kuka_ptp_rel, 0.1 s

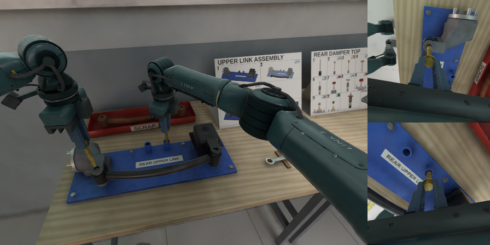R joints 82 3 -79 44 -103 91 -18, 601 -52 123, 0 0 -100, 85 -53 0, 16. L joints 87 37 -77 96 -91 102 141, 479 164 218, -1 1 -100, 99 -12 -1, 16. Torso joints 397. Base. Head -11 39. Camera 114 -17 537, 76 -15 -63, -20 -98 0

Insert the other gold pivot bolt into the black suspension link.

R: PTP_REL {A1 1.35, A2 0.40, A3 0.40, A4 0.78, A5 0.65, A6 1.42, A7 -0.37}
R: GRIP(0.5)
L: PTP_REL {A1 -0.52, A2 0.12, A3 -0.24, A4 0.26, A5 -0.43, A6 -0.50, A7 0.06}
L: GRIP(0.5)
